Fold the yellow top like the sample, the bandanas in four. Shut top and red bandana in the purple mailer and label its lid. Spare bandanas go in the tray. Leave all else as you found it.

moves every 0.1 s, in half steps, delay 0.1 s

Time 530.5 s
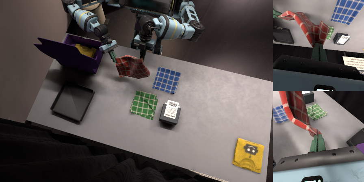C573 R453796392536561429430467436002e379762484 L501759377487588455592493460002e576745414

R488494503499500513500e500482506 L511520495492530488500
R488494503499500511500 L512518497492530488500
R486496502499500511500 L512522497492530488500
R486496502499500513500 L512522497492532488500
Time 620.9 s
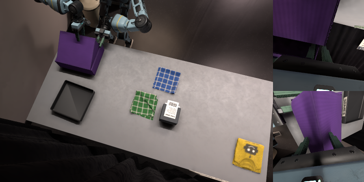C573 R391793438489591460475459413067e330749497 L420807429471503404595497470022e502779453

L505506511512500497500
R499502498 L503506512512500497500
L505502509512500497500
L503502512512500497500
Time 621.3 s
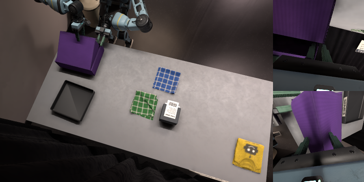C573 R391793438489591460475459413067e330749497 L421808431471512405596497471022e503778453

L505504511512500497500
L505504509513498496500
L505502509513500496500e503488503
L503502512513500496500e502484501
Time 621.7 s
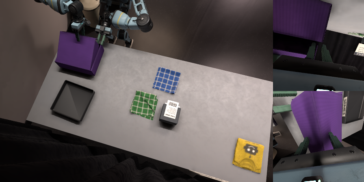C573 R391793438489591460475459412067e330749497 L422808433472522406596497471022e505777454

L503502512515500496500
L503502512517500495500
L503500512515500496500
L502502508510500497500
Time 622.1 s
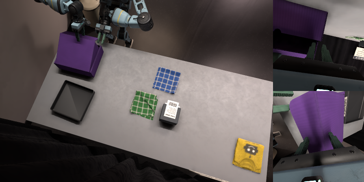C573 R391793438489591460475459412066e330749497 L423809436473533410596498470022e506774454

hold
hold
hold
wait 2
L507498496504500499500
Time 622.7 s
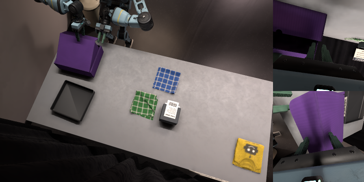C573 R391793438489591460475459412066e330749497 L423809437473536411595498470022e506774454

L517498493510500497500
L526496490515500496500
L534496488521502492504
L538494487523504491500e556470528
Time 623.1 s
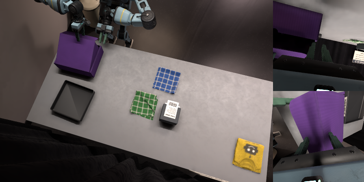C573 R391793438489591460475459413066e330749497 L427808435474544414595498470022e511772456

L538494487524506489504
L535494486521516486500
L530492483518524484505
L528490482516526485500
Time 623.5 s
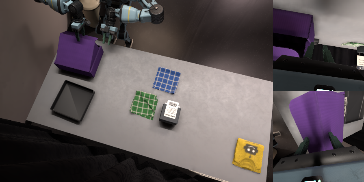C573 R391793438489591460475459413066e330749497 L435807432472559425592494461035e524767463

L526488480514526483504
L525490478514526483500
L521492477515526485504
L516492477515526485500
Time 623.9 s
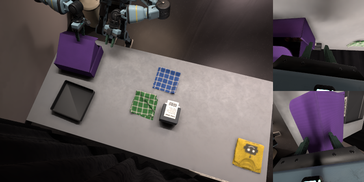C573 R391793438489591460475459413066e330749497 L441805428466571438582489444043e534765470

L514492475514526483505
L510492476514526483500
L505496480514528483504e490486495
L499498482512528484500e485486490
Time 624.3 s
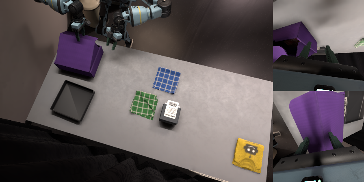C573 R391793438488591460475459413066e330749497 L443803423464581453568488428052e536763472

L495498483511528487503e480488487
L493500481509530487500
L493500481507532488504
L490500480507532488500
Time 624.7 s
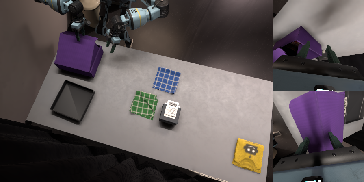C573 R391793438488591460475459412066e330749497 L442803419464587467549487414059e532761469

L486502479507530488504
L483500478505530488500
L483500478505532490504
L483500478507532490500
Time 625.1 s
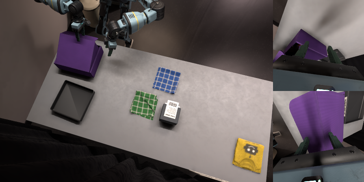C573 R391793438489591460475459412066e330749497 L439803414466592480526488404067e525760464

L481500478507530488504e450490477
L479500479505530488500e448488480
L478500481505532488504
L479502483507530488500
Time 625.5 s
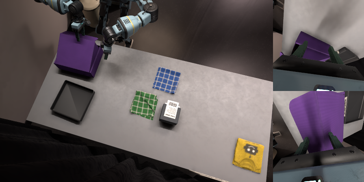C573 R391793438489591460475459412066e330749497 L435803410471595492502492400075e514759459

L475502484505528490500
L466512489504524491500
L457518494504520493504
L452522499503516495500
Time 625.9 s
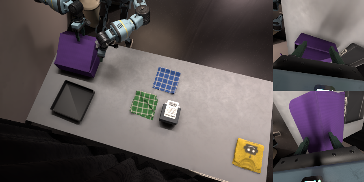C573 R391793438488591460475459413066e330749497 L429804407478598501482497402079e501759455

L455524503503514495500
L463520502501510496500
L473514501501506498500
L487506499
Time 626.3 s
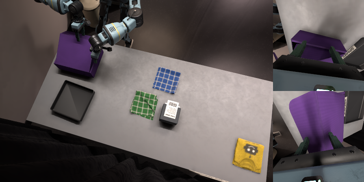C573 R391793438489591460475459413066e330749497 L420809407482598505473500404079e490762453

hold
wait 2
L498502501
L496504499
L494506500
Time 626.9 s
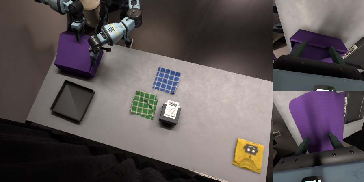C573 R391793438489591460475459413066e330749497 L419809407482598505472500404079e488762453

L494508500498502501500e496496499
L494510500
L494510500
L496512499
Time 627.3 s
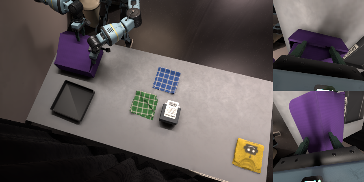C573 R391793438489591460475459413066e330749497 L418810407481598505471499404079e487762453

L498512499
L500512500
L500512500
L500514500
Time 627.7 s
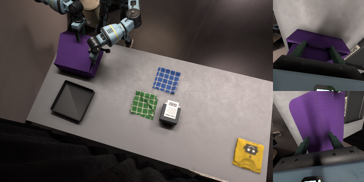C573 R391793438489591460475459412066e330749497 L417813407481598505471499404079e487763452

L500518500
L500500500
hold
hold
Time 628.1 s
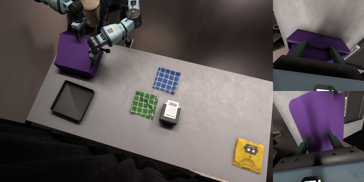C573 R391793438489591460475459412066e330749497 L417813407481598505471499404079e487763452

L500502500
hold
hold
L500504500502498499500
L500508500
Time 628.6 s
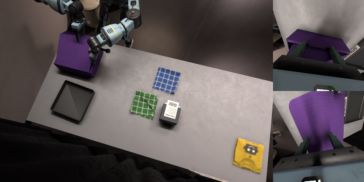C573 R391793438489591460475459413066e330749497 L417813407481598505471499404079e487763452

hold
hold
R499502498500500500503 L500508500
R498502494498500501500
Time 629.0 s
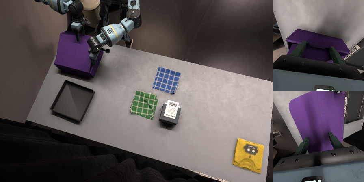C573 R391793438489591460475459413068e330749497 L417813407481598505472499404079e487763452

R497504490494500502500
R497506488492500502500
R496508487490500503500
R496508487488500503500
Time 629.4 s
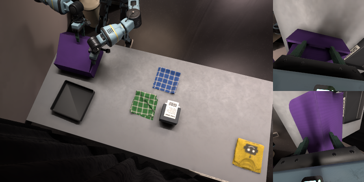C573 R390794436488589457475455414070e330749497 L417813407481598505472499404079e487763452

R496508487488500503500
R496506487488500503495
R496506485490500503500
R496508485490500503500
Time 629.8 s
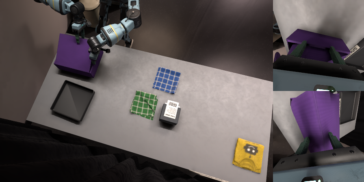C573 R390795434485585450476448418065e330749497 L417813407481598505472499404079e487763452

R496508485490500501494
R497508484488500501500
R496506485488500503500
R496506485488500503496
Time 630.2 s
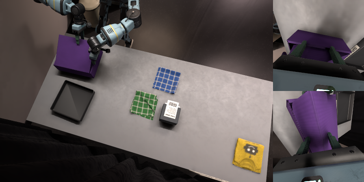C573 R389796432484581444477442422059e329750497 L417813407481598504472499404080e487763452

R496504487490500503500
R497504490494500502500
hold
hold
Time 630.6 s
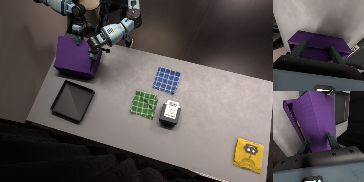C573 R388796430483578440479438425056e329750497 L417813407481598504472499404079e487763452

L501510502
L499512502500500500500
L499514502498500499500
hold
L498516501
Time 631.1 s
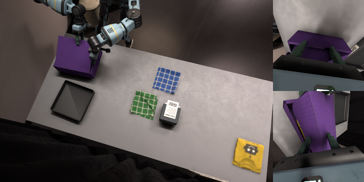C573 R388796430483578440479438425056e329750497 L417813407481598503473497404079e488763452

hold
L498516501498500501500
hold
hold
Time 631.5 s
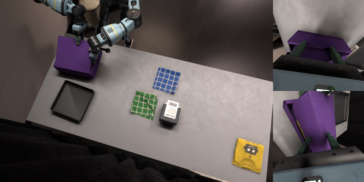C573 R388796430483578440479437425056e329751497 L417813407481598503473497404079e488763452

R498504494496500501500
R498506492492498502497
R497506490488496501500
R495506491486494502496
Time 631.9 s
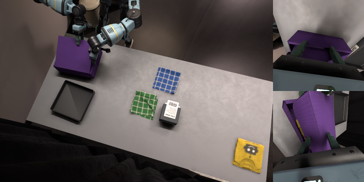C573 R388797430483576438480436426055e329751497 L417813407480598503473497404079e488763452

R495504491485496504500
R495504491483500505496
R497504488483502505500
R497504490485500504500
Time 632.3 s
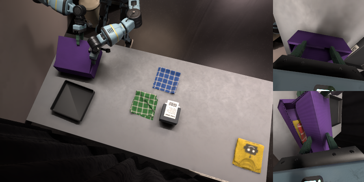C573 R388797429483568429484427434047e327751498 L417813407480598503473497404079e488763452

R497502490486500502500
R498502492490500501500
R498502494494500502500
hold
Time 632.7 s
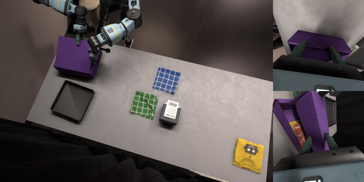C573 R388797428482561423485421441047e327752498 L417813407480598503473498404079e488763452

hold
R496504495
R497506497
R498508499498500501500
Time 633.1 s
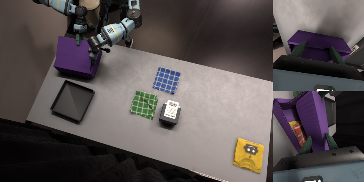C573 R388797428481560423486420441047e327752498 L417813407480598503473497404079e488763452

R498512501
R499514502e500500500
R499514502498500501500e500500500
R498512501e500500500
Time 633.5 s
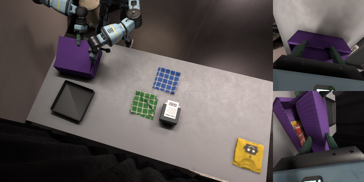C573 R388799429481559422486420442048e327752498 L417813407480598503473498404079e488764452

R499514502500500500503
R499514502
R499514502
R499514502
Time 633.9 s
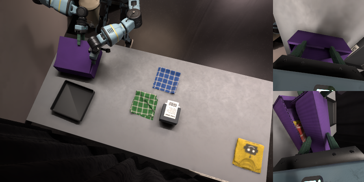C573 R388801429482559421486419443052e327753497 L417813407480598503473498404079e488764452

R499514502
R499512502
R499512502504500501500
R499508502512500499500
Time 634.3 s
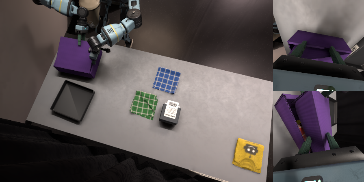C573 R388803430482559421486419443052e327754497 L417813407480598503473498404079e488764452

R499504502517502495503
R501500504521502494500
R501500504522500496504
R501500504522500496500
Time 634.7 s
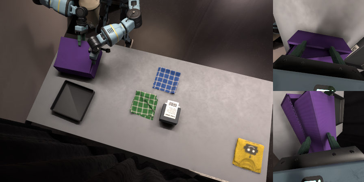C573 R389804432483570430483428432057e327754497 L417813407480598503473498404079e488764452

R499500504524500495504
R500502506524500495500
R502502508521500494505
R503506512521500494500
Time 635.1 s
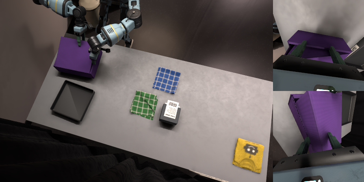C573 R389804433486581443481441421066e327753497 L417813407480598503473498404079e488764452

R503506512524500495504
R503508510524500495500
R503510512521500494504
R503514512519500494500
